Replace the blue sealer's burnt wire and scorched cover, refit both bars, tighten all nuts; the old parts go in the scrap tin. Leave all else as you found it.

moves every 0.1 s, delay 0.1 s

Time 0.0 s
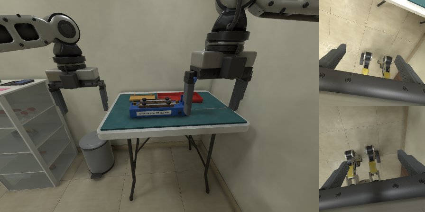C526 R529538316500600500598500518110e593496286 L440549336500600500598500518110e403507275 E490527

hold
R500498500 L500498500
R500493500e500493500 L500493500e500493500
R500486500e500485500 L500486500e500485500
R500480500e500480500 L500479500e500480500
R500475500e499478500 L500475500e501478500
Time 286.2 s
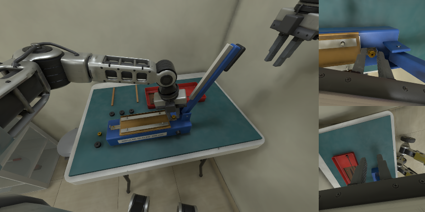C547 R587550342500600500520500402024e604505272 L513604330520598504598480496015e432539316 E509547

hold
L500500500502512500500e500497500
L500500500507534501500
L500500500510549502500
L500500500511554502500e502495501
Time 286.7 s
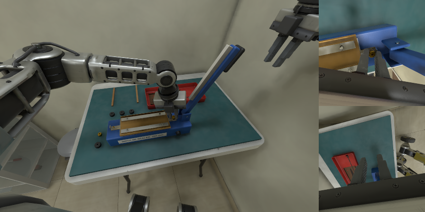C547 R587550342500600500520500402024e604505272 L513605330520598504591482463014e432539316 E509547

L500501500512555502500
L500501500512556502500
L500501500509544502500
L500501500504521501500
hold
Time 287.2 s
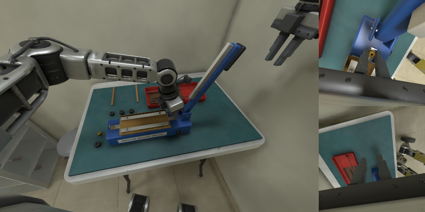C547 R587549342500600500519500402024e604504272 L513604330520598504529498404015e432537316 E509547

hold
L500501500503514500500
L500501500505525501500e500498500
L500500500503518501500
L501500500501507500500
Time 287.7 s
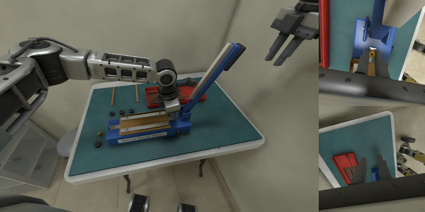C547 R587549342500600500520500402024e604505272 L513604330520598504506503400014e432537316 E509547

hold
hold
L501500500501501500511
hold
hold
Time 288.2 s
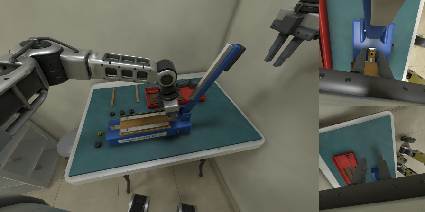C547 R587550342500600500520500402024e604505272 L513604330520598504503503400025e432537316 E509547

hold
L499496500
L499489500
L500487500
hold
L500499500
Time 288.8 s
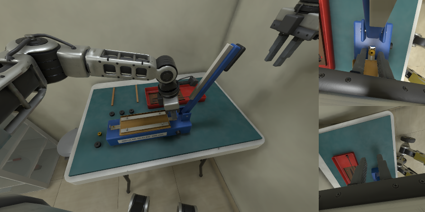C547 R587550342500600500520500402024e604505272 L513600330520598504503504400025e432535316 E509547

hold
hold
L487493505499490501512
L471487512499478503500
L457489517498467505500e474487494
L449496519497460505500e472488492
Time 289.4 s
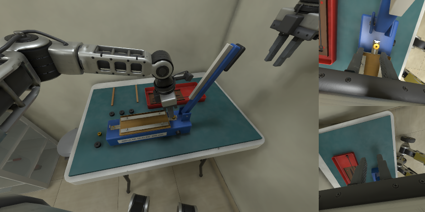C547 R587550342500600500520500402024e604505272 L505597334516598507525503403037e425532315 E509547

L445501520496457505500
L444505519494456505500
L446511517494457504500
L448519516494458503500
L450525515495460502500e479509490
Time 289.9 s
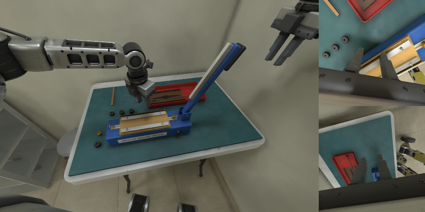C547 R587549342500600500520500402024e604504272 L475600343502600505587500451037e409532309 E509547

L454529513496462501500e482509490
L459528512498467500500
L465525510499472500500
L474519508500479500500
L483513505500485500500
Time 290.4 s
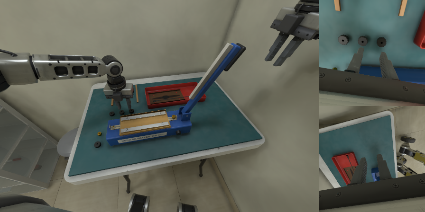C547 R587549342500600500520500402024e604504272 L453614350500600499599500512037e401538304 E509547

L491507503501492500500
hold
L499501500500500500500
hold
hold
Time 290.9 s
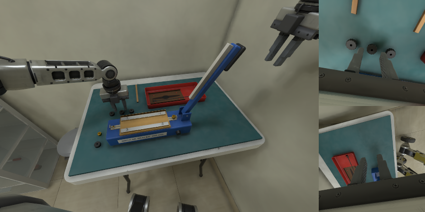C547 R587549342500600500519500402024e604504272 L449617351501600500597499523037e400539303 E509547

hold
hold
L501507500500500501496
L500513500
L500515500
L500512500
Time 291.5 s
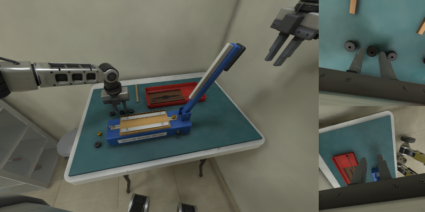C547 R587549342500600500520500402024e604504272 L449621351500600500597500523033e402541304 E509547

L500507500
hold
hold
hold
L500500500500500500467
hold
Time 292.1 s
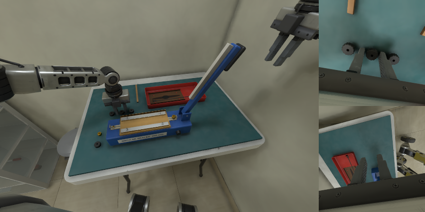C547 R587549342500600500520500402024e604504272 L449623351500600500597500522032e402541304 E509547

hold
hold
L500496500
L500491500
L502481499500499500500
L505470498500497500500e498485500
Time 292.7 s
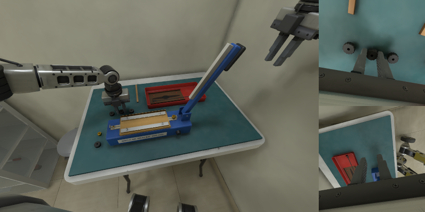C547 R587549342500600500520500402024e604504272 L449620351500600500597500523023e401540303 E509547

L515465493500492500500e501482502
L529467486500484500500e506485505
L540470480500479500500e511489508
L544472478500477500500e516489510
L544476476499476500500e521489512
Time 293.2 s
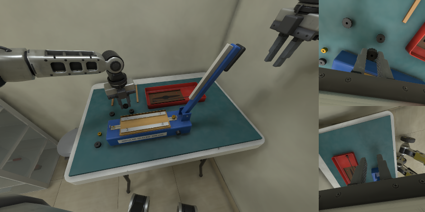C547 R587550342500600500519500402024e604505272 L463603344500600500588500547023e405532306 E509547

L545480474499476499500e523489512
L546484473500476499500
L546486471500475500500
L543489472500477500500
L538492475500480500500
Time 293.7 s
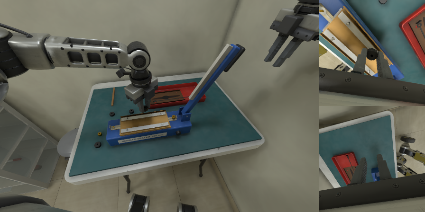C547 R587550342500600500520500402024e604505272 L488594329500600500559500581023e421528313 E509547

L530495479500483499500
L522496485500488499500e520495504
L514498491500493500500
L506499496500496500500
L502499498
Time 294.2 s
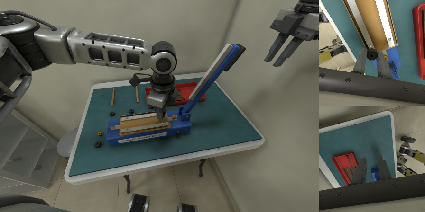C547 R587550342500600500519500402024e604505272 L501591321500600500539500592023e430526315 E509547

hold
L500500500
hold
hold
L500513500
L500526500
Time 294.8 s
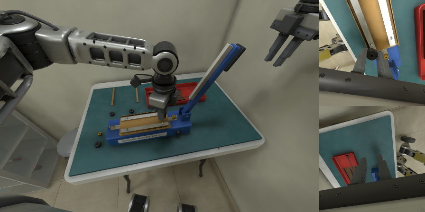C547 R587550342500600500520500402024e604505272 L501591321500600501538499592023e430527315 E509547

L500529500
L500524500500504500500
L500513500500524500500
L500504500500545500500e501499500
L500501500500554500500e500496500
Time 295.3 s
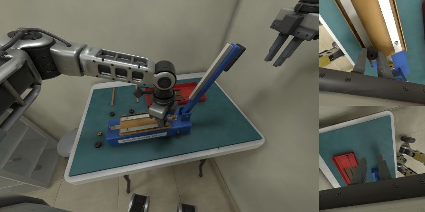C547 R587550342500600500520500402024e604505272 L501603321500600500559500580023e431532316 E509547

L500501500500556500500
L500501500500556500500
L500501500500556500500
L500501500500557500500e501498500
L500501500500557500500
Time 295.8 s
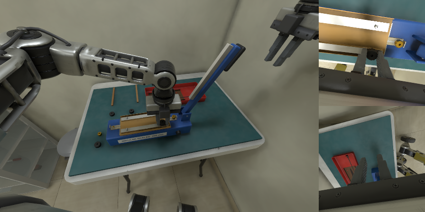C547 R587549342500600500520500402024e604505272 L501603321500600500599500489023e431532316 E509547

L500501500500556500500
L500501501500556500500
L500501501500557500500e500499500
L500501501500557500500
L500501501500556500500
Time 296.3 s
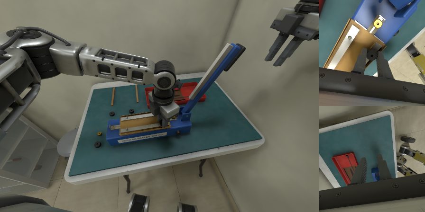C547 R587550342500600500520500402024e604505272 L501603321500600500539500408023e431532316 E509547

L500501501500556500500e501498500
L500501501500556500500
L500501501500556500500
L500501501500556500500
L500500501500557500500e501497500
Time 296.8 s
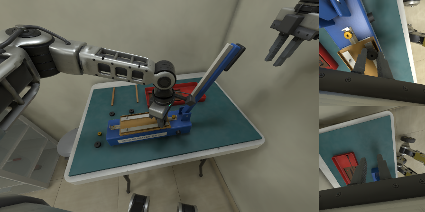C547 R587549342500600500519500402024e604505272 L501603321500600500439500421023e431532316 E509547

L500500501500557500500
L500500501500556500500
L500500501500556500500
L500500501500556500500e500499500
L500500501500556500500
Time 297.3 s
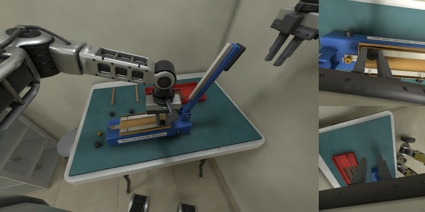C547 R587549342500600500520500402024e604504272 L501603321500600500401500515023e431531316 E509547

L500500500500556500500
L500500500500557500500e500498500
L500500500500553500500
L500500501500533500500
hold
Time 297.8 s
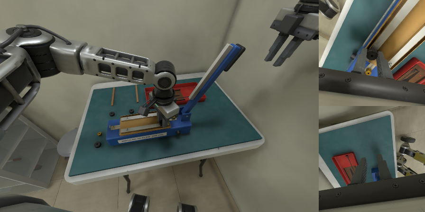C547 R587550342500600500520500402024e604505272 L501603321500600500458500591023e431531316 E509547

L500500501500502500500
hold
hold
L500500501500499500510
hold
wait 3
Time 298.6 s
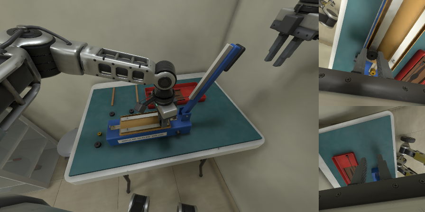C547 R587550342500600500520500402024e604505272 L501603321500600500462500593023e431531316 E509547

hold
L500500499500496500500
L500500499500476500500
L500500500500455500500e500499500
L500500500501445500500
